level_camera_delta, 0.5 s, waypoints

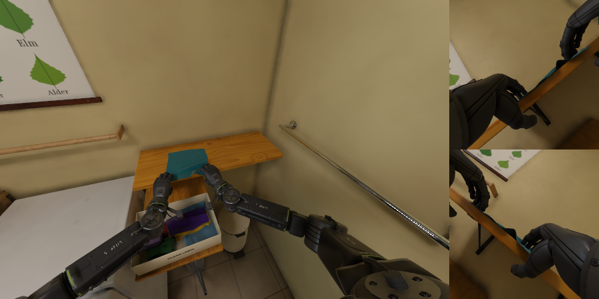R -96 504 498, -47 59 66, -34 -81 48, 42, tips 13 13 104, 18 67 105, 3 67 105, -10 66 102, -23 68 92. L -236 504 451, -7 59 80, 6 81 -59, 42, tips 12 -13 104, 18 -68 105, 3 -68 105, -11 -67 102, -23 -68 92. Base. Head -20 35. Camera 751, 0 58 81, 100 0 0

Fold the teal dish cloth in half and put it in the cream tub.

R499497501500500500489t500506500i500494500m500495500r500495500l500494500 L500497502500500500491t501494500i500505499m500505500r500506500l500505499 B500500500
